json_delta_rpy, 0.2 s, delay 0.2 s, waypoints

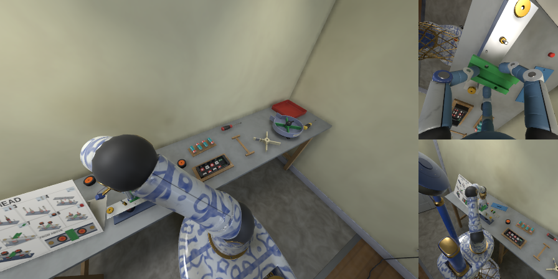R 412 301 156, -6 1 -100, 100 -2 -6, 44, tips 0 -26 144, 29 13 146, -29 14 146. Base. Camera 9 113 803, 59 -32 -74, -48 -88 0

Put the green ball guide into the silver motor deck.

{"arm": {"position": {"x": -5.8, "y": 6.8, "z": -44.2}, "rotation": {"roll": 0.2, "pitch": 0.1, "yaw": 0.0}, "grip": 0.21, "thumb": {"thumb_x": 0.0, "thumb_y": 0.6, "thumb_z": 0.7}, "index": {"index_x": -9.5, "index_y": -2.1, "index_z": -2.5}, "middle": {"middle_x": 9.4, "middle_y": -1.8, "middle_z": -2.5}}, "base": {"forward": 0.0, "left": -0.4, "turn_left": 0.0}}
